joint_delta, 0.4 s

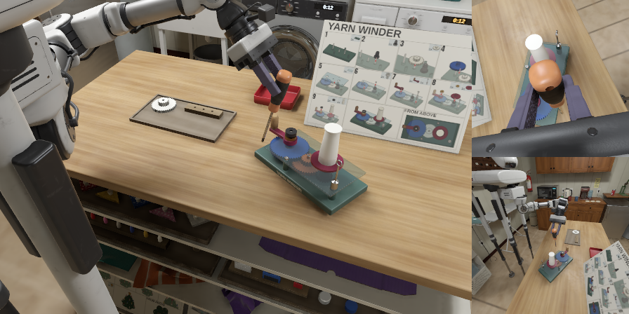R joints -40 87 74 117 69 68 23, 625 -266 1075, -11 -65 -75, -99 15 1, 32. Torso joints 671. Base. Camera -60 -451 1470, 71 29 -64, 37 -93 -1

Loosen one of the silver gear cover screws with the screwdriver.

R570398466361349651827490 B500500500
